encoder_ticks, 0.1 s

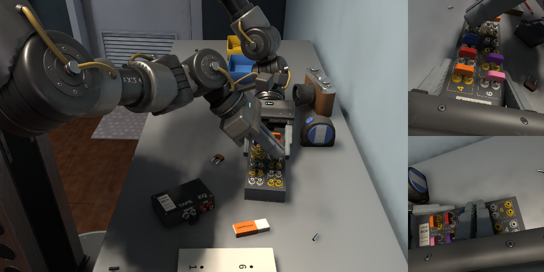R joints 30 5 -86 73 26 -61 -121, 519 11 73, 68 5 -73, 8 -100 0, 5. L joints 40 14 -94 32 -14 48 -151, 497 71 22, 8 -89 -44, -100 -8 0, 75. Torso joints 945. Camera 538 -611 522, -21 80 -56, 97 24 -3
2390,2109,1067,2877,2345,1354,669,5,2505,2205,980,2409,1887,2592,326,75,945

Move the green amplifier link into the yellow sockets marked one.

2387,2104,1074,2857,2334,1369,675,0,2501,2189,972,2376,1891,2606,327,65,944
